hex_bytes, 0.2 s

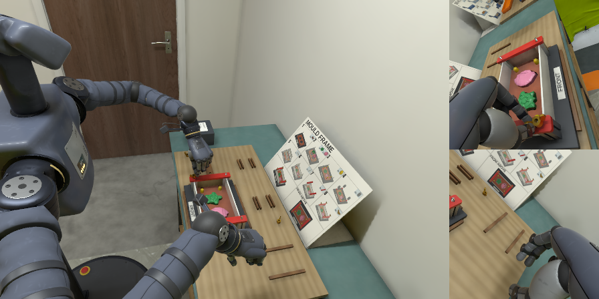R 93 662 397, 0 100 0, 90 0 43, 33, tips 15 23 124, 24 71 125, 6 71 126, -10 40 66, -21 39 59. L -52 734 784, 1 100 -8, -56 7 82, 0, tips 15 -40 124, 16 -52 125, 6 -44 65, -9 -40 58, -20 -38 56. Base. Camera 847, 4 62 79, 100 -7 0

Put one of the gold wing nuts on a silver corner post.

800800800800800800A688008008008008008008008008008008008008008008007EF7EE80B800800800FFF800800800800800800800800800800800800800800800800800800
